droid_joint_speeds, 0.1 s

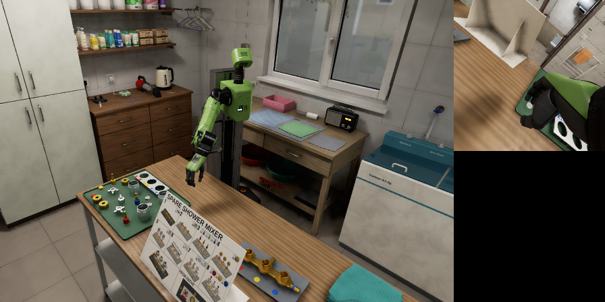R joints 45 37 75 -99 44, 584 -526 947, 0 0 -100, 40 -92 0, 34, tips 15 23 124, 24 71 125, 6 72 125, -10 40 66. Torso joints 637. Base. Camera 1718 -984 1775, -77 43 -47, 47 88 3

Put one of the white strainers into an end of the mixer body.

[0.23, 0.19, -0.64, 0.39, -0.07, 0.64, 0.000, 0.000, 0.000, 0.000, 0.000, 0.000, 0.000, 0.000, 0.000, 0.000, 0.000, 0.000, 0.000, 0.000, 0.000, 0.00]
